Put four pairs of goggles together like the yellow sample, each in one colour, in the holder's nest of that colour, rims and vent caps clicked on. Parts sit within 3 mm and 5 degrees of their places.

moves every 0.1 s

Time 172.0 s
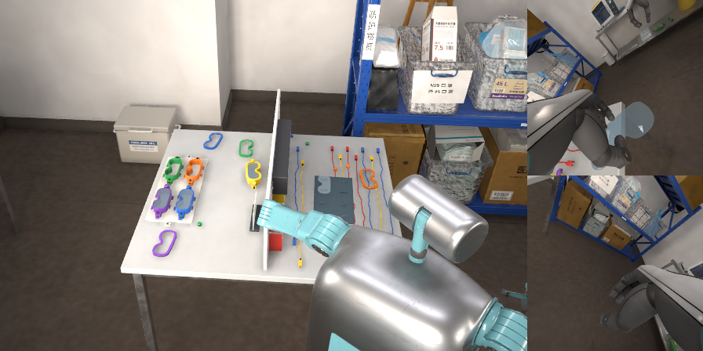C537 R707846541500600500557500582030t516524625i521569625m504570626e682806449 L596846574500600499411499454019t516478606i517430608m506456568e504780577

B469548538
B466552541
B465555543
B464557545
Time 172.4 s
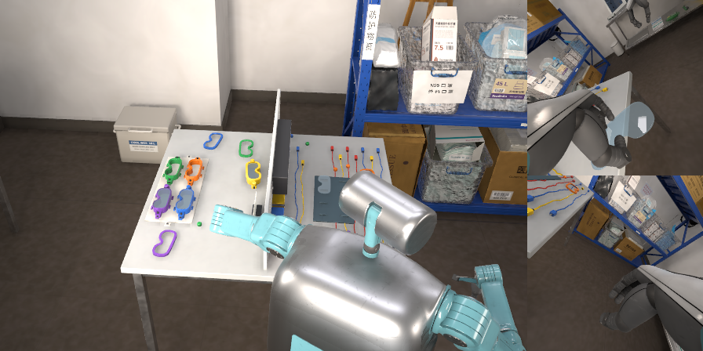C537 R671846559500600500546500589030t516524625i521569625m504570626e657806464 L557846578500600499418500443019t516478606i517430608m506456568e465780569

B464557545
B465555544
B467552541
B469548538
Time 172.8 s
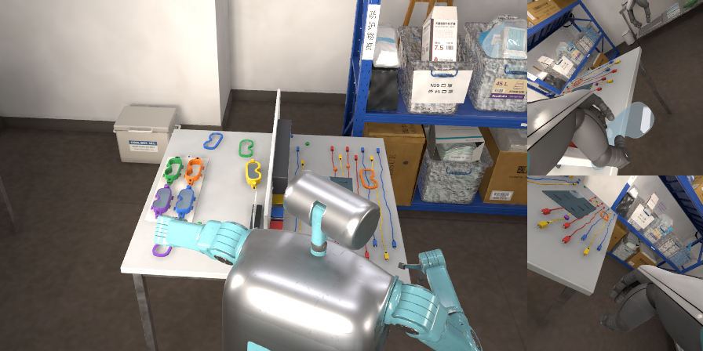C537 R630846573500600500534500594030t516524625i521569625m504570626e629806478 L514846577500600499426500433019t516478606i517430608m506456568e425780556

B473543534
B478536529
B483529522
B488521516
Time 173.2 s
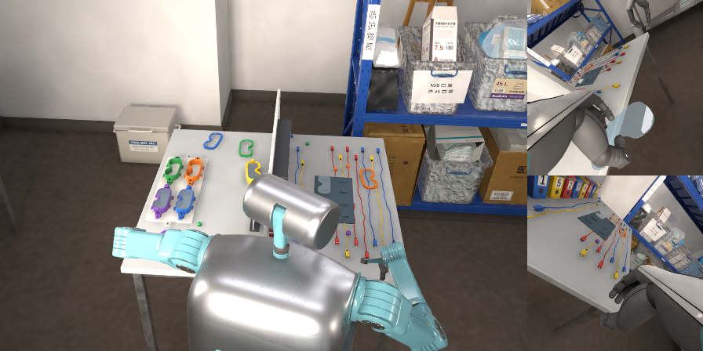C537 R601846579500600500525500597030t516524625i521569625m504570626e609806484 L486846573500600499432500427019t516478606i517430608m506456568e399780544

B493512509
B498505503
B505506498
B512513496
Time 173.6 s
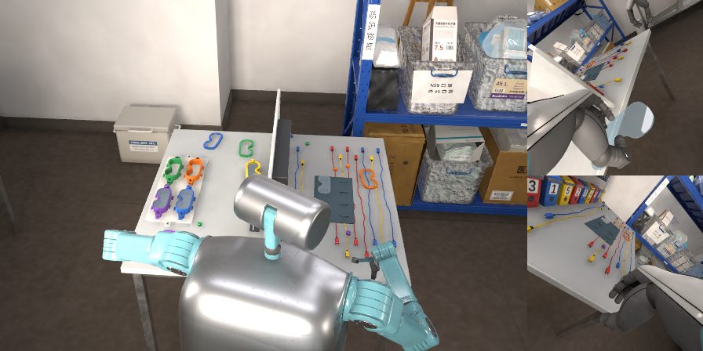C537 R596846581500600500524500597030t516524625i521569625m504570626e605806486 L481846572500600500433500426019t516478606i517430608m506456568e394780543

B519523494
B524532492
B530539490
B534544488
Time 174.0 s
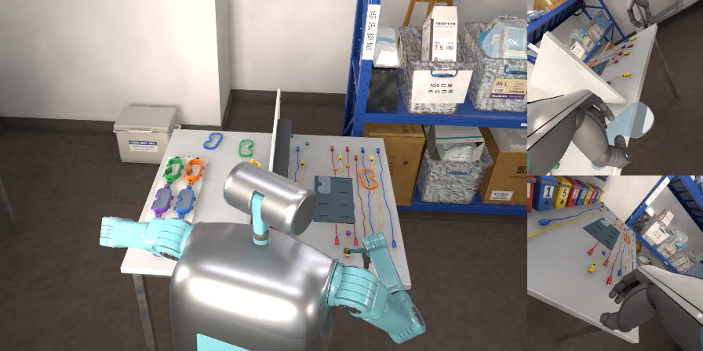C537 R590846592500600500526500596030t516524625i521569625m504570626e597806497 L474846587500600500431500427019t516478606i517430608m506456568e387780559

B538548487
B540551486
B541552486
B541552486
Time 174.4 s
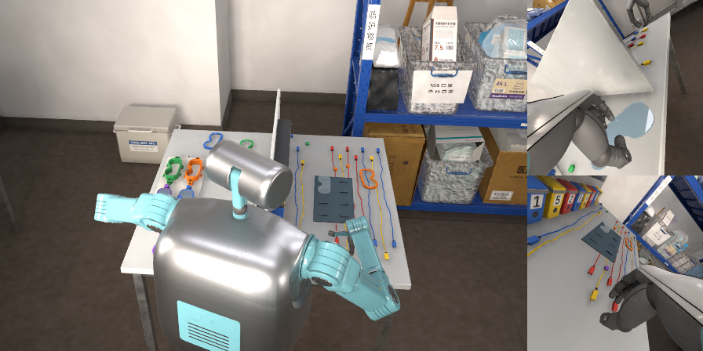C537 R580846612500600500530500595030t516524625i521569625m504570626e583806517 L464846612500600499428500430019t516478606i517430608m506456568e376780588

B540550486
B538547487
B534543488
B530538489
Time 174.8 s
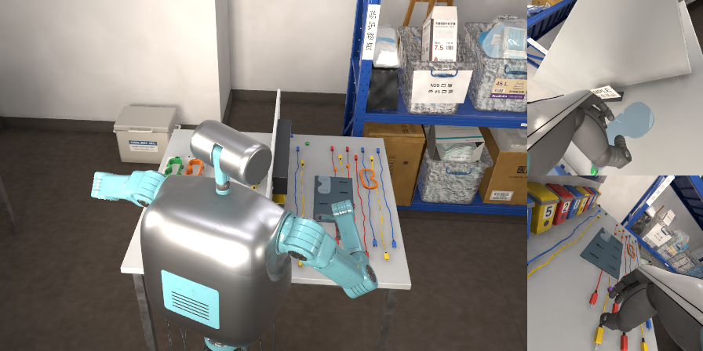C537 R571846632500600500534500594030t516524625i521569625m504570626e571806536 L456846636500600499426499433019t516478606i517430608m506456568e366780615

B525531491
B519524494
B512516496
hold
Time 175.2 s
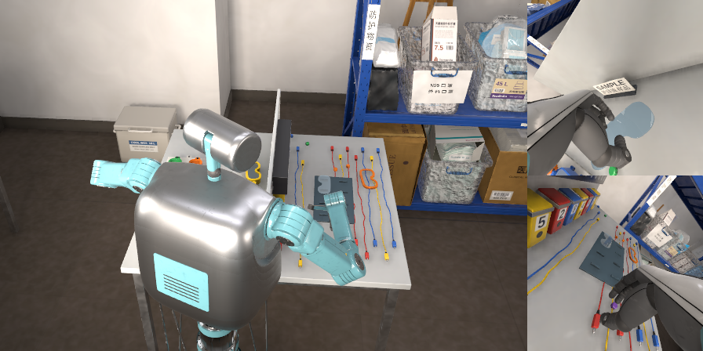C537 R567846643500600500536500593030t516524625i521569625m504570626e564806547 L452847649500600499424499435019t516478606i517430608m506456568e362780630

hold
hold
hold
hold
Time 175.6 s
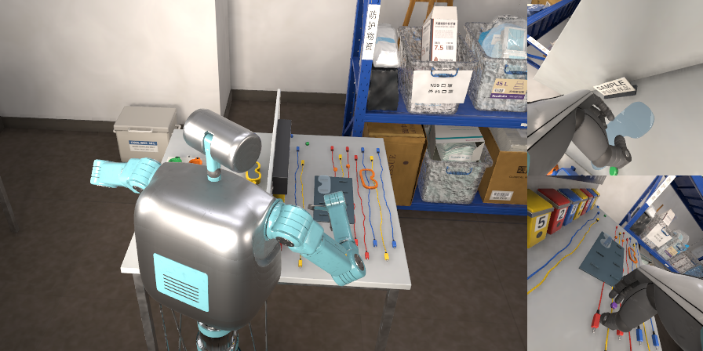C537 R567846642500600500536500593030t516524625i521569625m504570626e564806547 L452846649500600499424500435019t516478606i517430608m506456568e362780630

hold
hold
R507504504500501500500
R514509510500502500500
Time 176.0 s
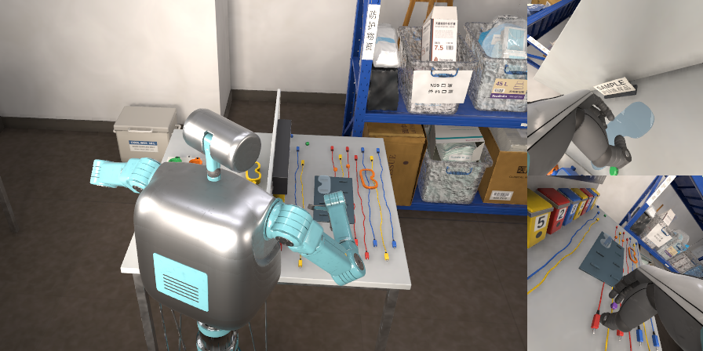C537 R568847643500600500537500593030t516524625i521569625m504570626e564806547 L452846649500600499424500435019t516478606i517430608m506456568e362780630

R523514516500503500500
R529518520500504500500
R530521520500505500500
R526522518500504500500
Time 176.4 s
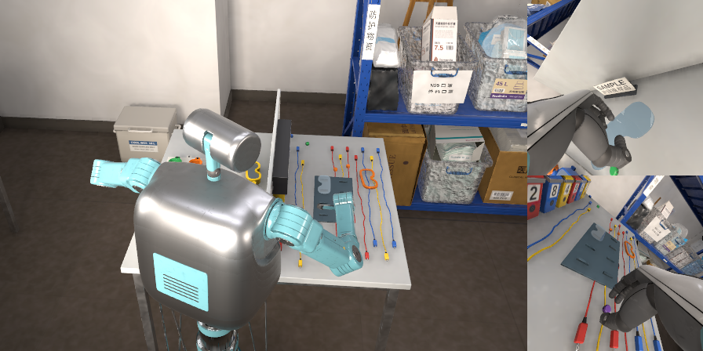C537 R579854650500600500542501591030t516524625i521569625m504570626e563803555 L452846649500600499424500435019t516478606i517430608m506456568e362780630

R517520512
R509516506501501499500
R503509502
hold
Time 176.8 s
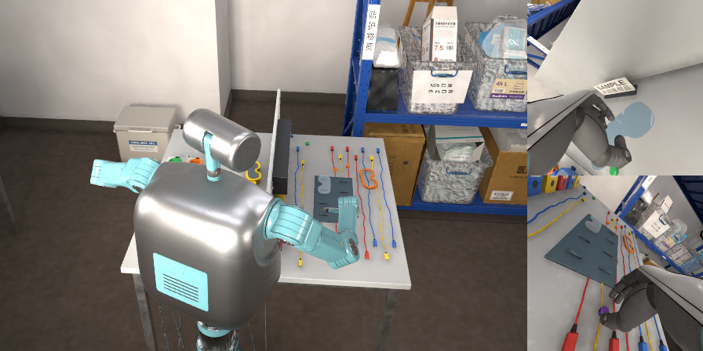C537 R584860654500600500543500590030t516524625i521569625m504570626e561802560 L452846649500600499424500435019t516478606i517430608m506456568e362780630

R500501500
hold
hold
hold
R499503498499501501500
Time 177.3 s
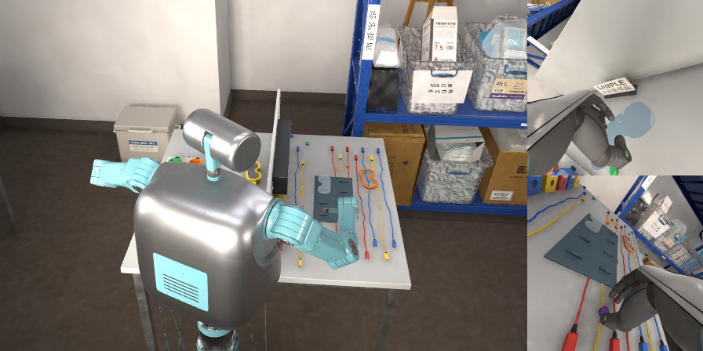C537 R584861654500600500544500590030t516524625i521569625m504570626e561802560 L452846649500600499424500435019t516478606i517430608m506456568e362780630

R499506497
R500508498
R500509499t499504500i500497500m500496500
R500508500t499506500i500495500m500494500
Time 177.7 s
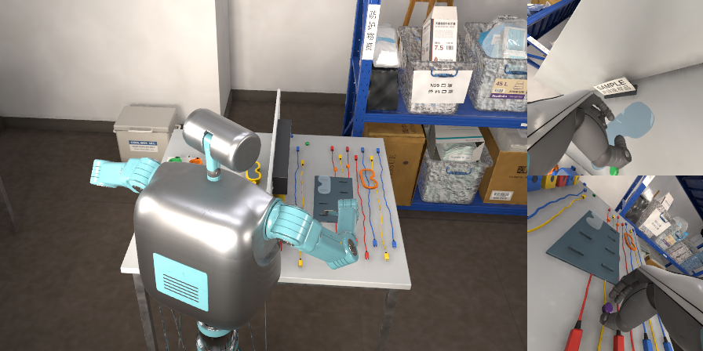C537 R583864653499600499544501590029t515525625i521569625m504569626e560803561 L452846649500600499424500435019t516478606i517430608m506456568e362780630

R500507500t500506500i500495500m500494500
Rt500506500i500495500m500494500
Rt500505500i500495500m500494500
Rt500505500i500495500m500494500
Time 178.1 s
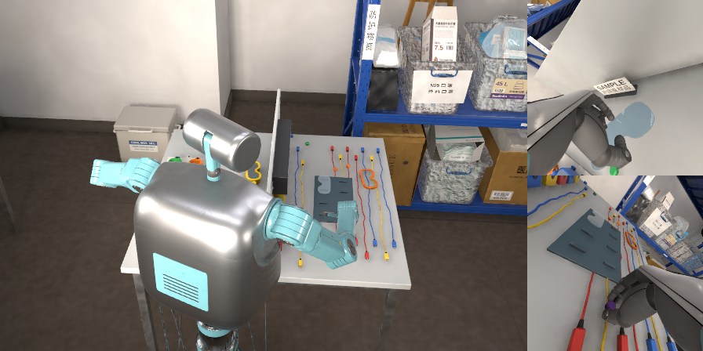C537 R583865653499600500544501590014t515532625i521562626m504561626e560803561 L452846649500600499424500435019t516478606i517430608m506456568e362780630

Rt500501499i500495500m500499499
Rt500504499i500498500m500498499
Rt500508498i500497499m500497499
Rt501510497i500497498
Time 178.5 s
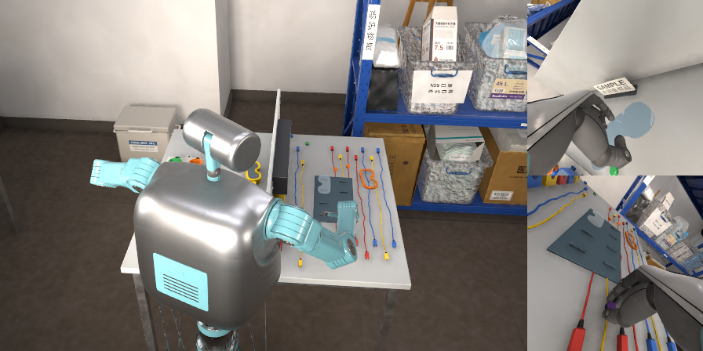C537 R583865653499600500544501590012t515532625i521560626m504560626e560803561 L452846649500600499424500435019t516478606i517430608m506456568e362780630

Rt501508498m500497499
Rt500507498m501496498
hold
hold
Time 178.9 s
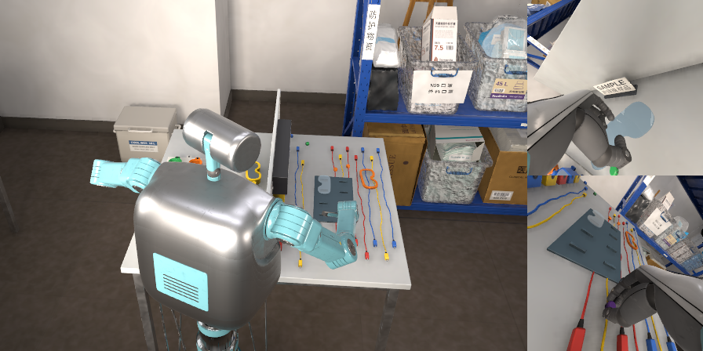C537 R583865653499600499544501590011t515533625i522560625m504560626e560803561 L452846649500600499424500435019t516478606i517430608m506456568e362780630

R498491499
R494481496500499500500
R485472490500497500500
R476469484500496500500
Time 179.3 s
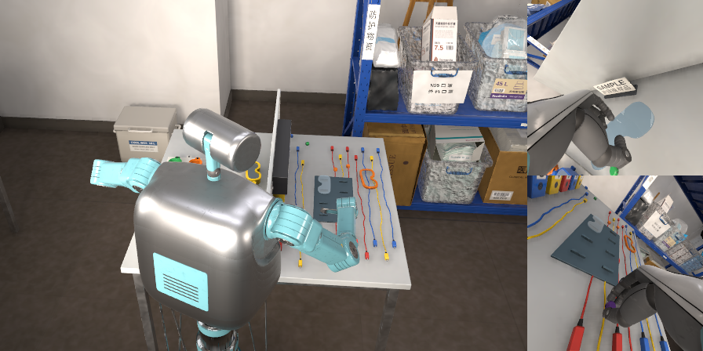C537 R580859651500600500543500590011t515533625i522560625m504560626e562804557 L452846649500600499424500435019t516478606i517430608m506456568e362780630

R471470481500495499500i499496499
R471475481500495500500t500508498
R476482484500496500500t500509498i499495499
R483488489
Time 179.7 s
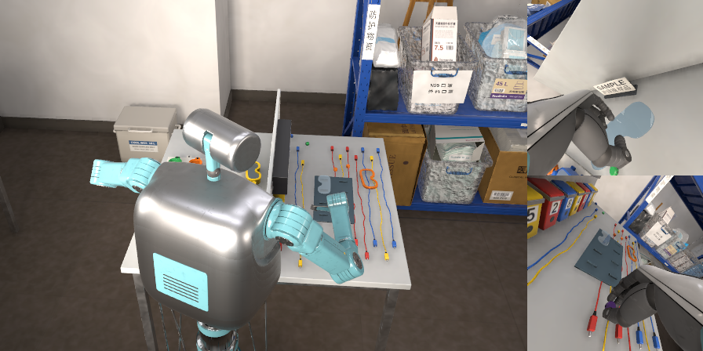C537 R569848644500600501537499593011t515533625i521560625m504560626e564806548 L452846649500600499424500435019t516478606i517430608m506456568e362780630

R491494494
hold
hold
R500500501500499500500
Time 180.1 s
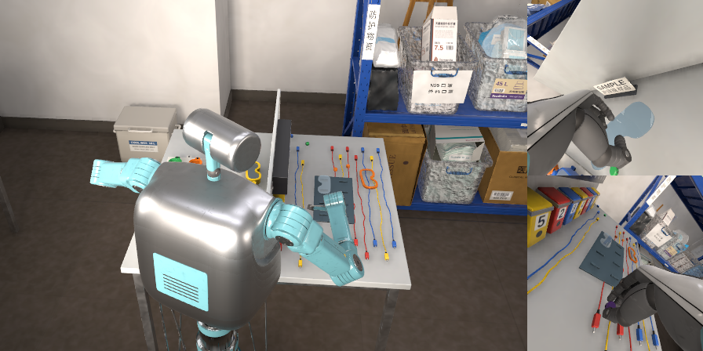C537 R567847642500600500536500593011t515533625i521560625m504560626e563806547 L452846649500600499424500435019t516478606i517430608m506456568e362780630

hold
R500500500
B498501498
B492505493
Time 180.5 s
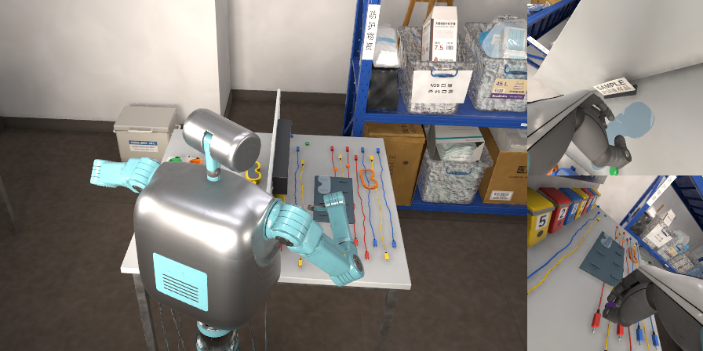C537 R567847641500600500536500593011t515533625i521560626m504560626e563806546 L452846649500600499424499435019t516478606i517430608m506456568e362780630

B484512486
B476519478
B468525471
B461530464
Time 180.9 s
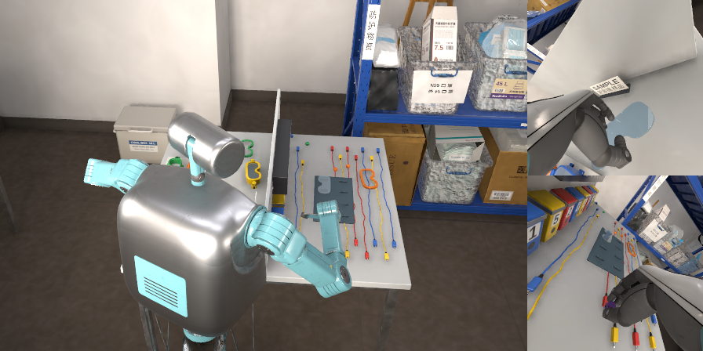C537 R561847627500600500543500590011t515533625i521560626m504560626e552806535 L446846643500600499419499441019t516478606i517430608m506456568e356780631

B456535459
B453538455
B450541453
B448542451
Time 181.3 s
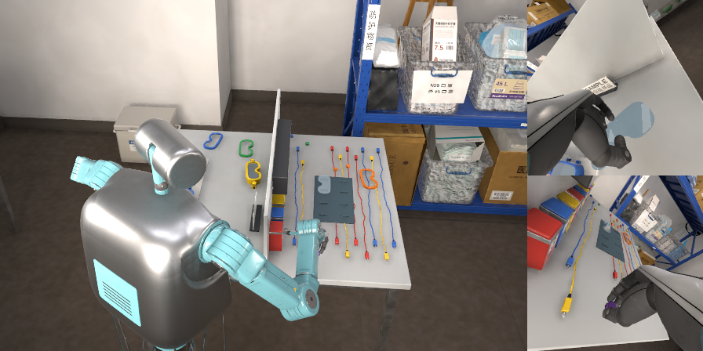C537 R546847602500600500555500584011t515533625i521560626m504560626e526806512 L435846633500600499412499452019t516478606i517430608m506456568e344780634

B448542451
B449542452
B451540454
B454537457
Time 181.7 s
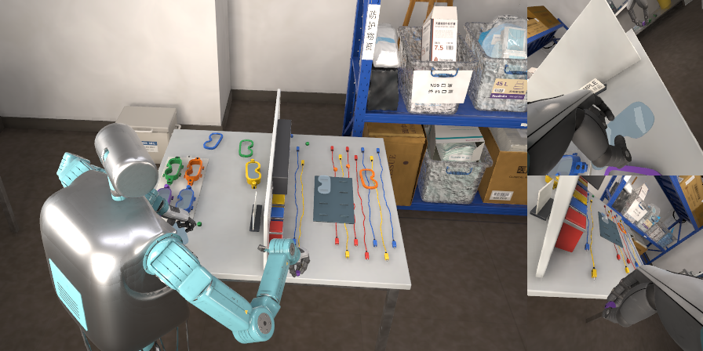C537 R526846578501600500566499575011t515533625i521560626m504560626e494806492 L421846625500600500406500466019t516478606i517430608m506456568e332780638

B459532462
B465527467
B472522473
B480516481
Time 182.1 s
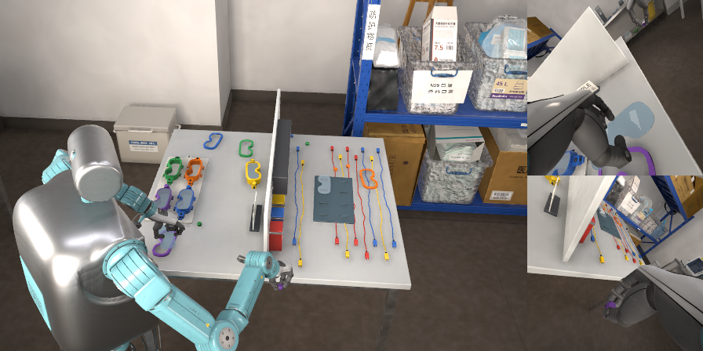C537 R512846564501600500573499568011t515533625i521560626m504560626e469806480 L412846620500600500403500475019t516478606i517430608m506456568e324780643

B488510489
B495504495
B496506498
B493515497
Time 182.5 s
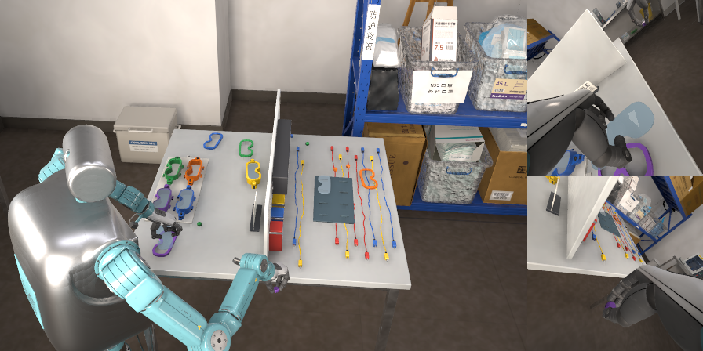C537 R510847562500600500574500567011t515533625i521560626m504560626e463806479 L410846621499600500403499476019t516478606i517430608m506456568e321780644

B487527493
B482537490
B478545489
B475551487
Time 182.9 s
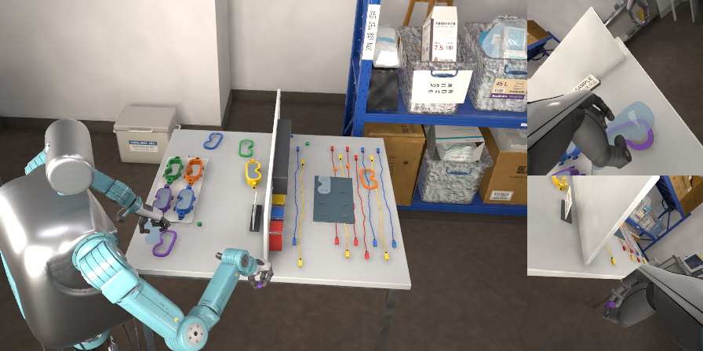C537 R494847567500600500576500565011t515533625i521560626m504560626e448806484 L396846628499600500402499479019t516478606i517430608m506456568e310780653

B473556486
B472559485
B472559485
B473557485
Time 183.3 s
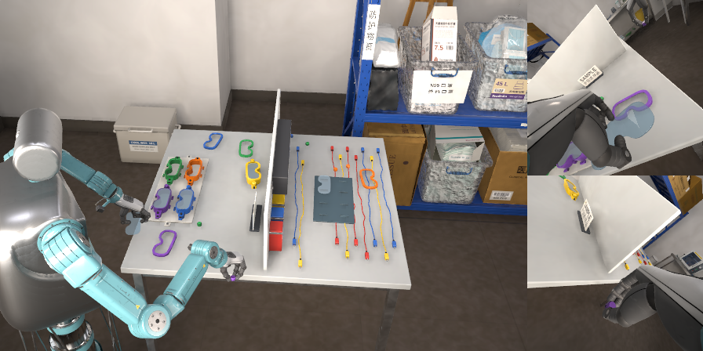C537 R470846575501600500579500561011t515533625i521560626m504560626e421806494 L375846641500600500401500483019t516478606i517430608m506456568e291780669

B474554486
B477549487
B480542489
B484534492
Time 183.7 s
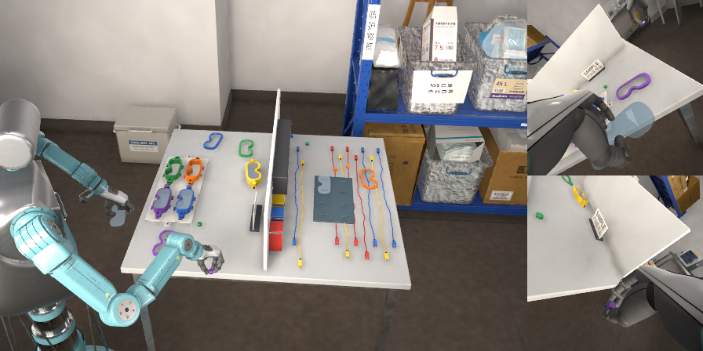C537 R452846582501600500581500558011t515533625i521560626m504560626e399806503 L359846651500600499401500487019t516478606i517430608m506456568e276780684

B488524494
B493514496
B498506498
B502508498
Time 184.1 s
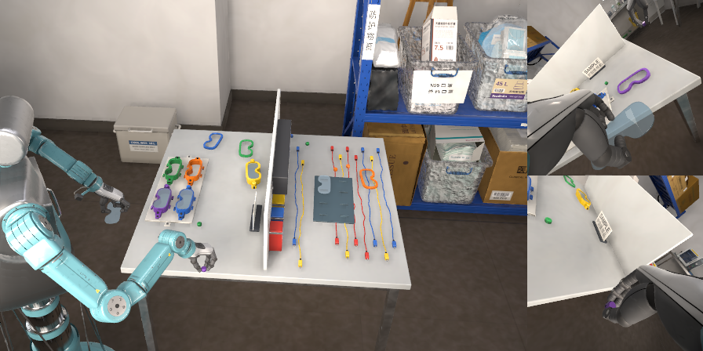C537 R447846584501600500582500558011t515533625i521560626m504560626e391806507 L355846654500600500401500488019t516478606i517430608m506456568e271780689

B505518495
B508530491
B510541487
B512550485
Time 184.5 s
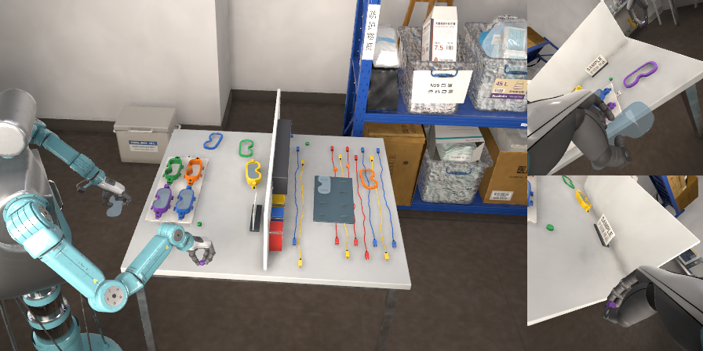C537 R444847594501600500583500555011t515533625i521560625m504560626e387806516 L355846667500600500400499491019t516478606i517430608m506456568e271780701

B514556483
B515561481
B515563480
B516564480
